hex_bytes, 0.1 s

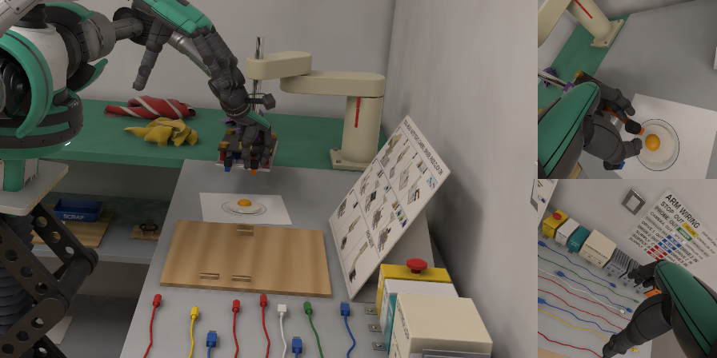R -94 257 1175, 0 100 0, 100 0 -7, 96, tips 15 -12 123, 21 106 124, 4 106 125, -13 107 122, -28 104 102. L 12 594 1972, 0 100 0, -57 0 -82, 34, tips 15 -22 124, 24 -71 126, 7 -72 125, -10 -40 66, -21 -39 60. Base. Camera 713, 2 31 95, 100 -8 0

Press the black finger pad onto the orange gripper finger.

800800800800800800000800800800800800800800800800800800800800800800800800800800800800DBC8017D380080083C80080083780080F802802800800800800800800
